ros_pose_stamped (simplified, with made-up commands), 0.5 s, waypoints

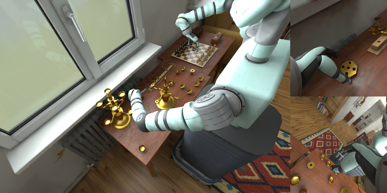R 409 -345 283, 0 0 -100, -100 0 0, 26, tips 13 20 105, 20 59 105, 6 59 105. L 593 113 56, -3 -35 -94, -98 19 -4, 76, tips 13 5 105, 20 -84 105, 6 -84 105. Base. Camera 37 536 909, 46 -41 -79, -76 -64 -11
right_pose: {position: {x: 0.4086, y: -0.3450, z: 0.2834}, orientation: {x: 0.705, y: -0.709, z: 0.002, w: 0.000}}
right_gripper: {position: 0.0261}
right_thumb: {thumb_x: 0.0132, thumb_y: 0.0198, thumb_z: 0.1047}
right_index: {index_x: 0.0200, index_y: 0.0586, index_z: 0.1051}
right_middle: {middle_x: 0.0057, middle_y: 0.0585, middle_z: 0.1053}
left_pose: {position: {x: 0.5933, y: 0.1126, z: 0.0563}, orientation: {x: 0.624, y: -0.761, z: 0.128, w: 0.123}}
left_gripper: {position: 0.0763}
left_thumb: {thumb_x: 0.0128, thumb_y: 0.0052, thumb_z: 0.1045}
left_index: {index_x: 0.0198, index_y: -0.0835, index_z: 0.1054}
left_middle: {middle_x: 0.0057, middle_y: -0.0838, middle_z: 0.1052}
base: {forward: 0.0000, left: 0.0000, turn_left: 0.000}

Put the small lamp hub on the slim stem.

right_pose: {position: {x: 0.4079, y: -0.3453, z: 0.2842}, orientation: {x: 0.706, y: -0.708, z: -0.001, w: 0.002}}
right_gripper: {position: 0.0263}
right_thumb: {thumb_x: 0.0131, thumb_y: 0.0194, thumb_z: 0.1045}
right_index: {index_x: 0.0200, index_y: 0.0588, index_z: 0.1051}
right_middle: {middle_x: 0.0057, middle_y: 0.0588, middle_z: 0.1050}
left_pose: {position: {x: 0.5939, y: 0.1026, z: 0.0283}, orientation: {x: 0.624, y: -0.761, z: 0.128, w: 0.123}}
left_gripper: {position: 0.0694}
left_thumb: {thumb_x: 0.0130, thumb_y: 0.0004, thumb_z: 0.1049}
left_index: {index_x: 0.0198, index_y: -0.0802, index_z: 0.1054}
left_middle: {middle_x: 0.0057, middle_y: -0.0805, middle_z: 0.1052}
base: {forward: 0.0001, left: 0.0000, turn_left: 0.000}
